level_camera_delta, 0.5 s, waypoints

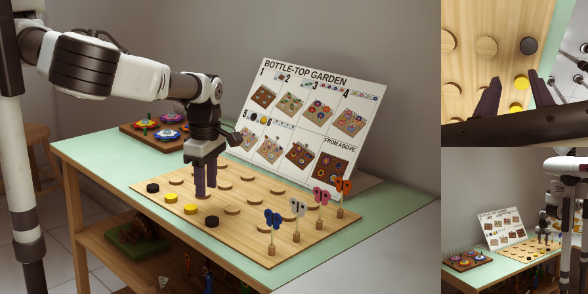R -32 524 1088, 1 100 -1, -45 0 -89, 41. Base. Camera 601, 0 37 93, 100 0 0

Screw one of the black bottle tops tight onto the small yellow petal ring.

R512526456500496500500 B500500500
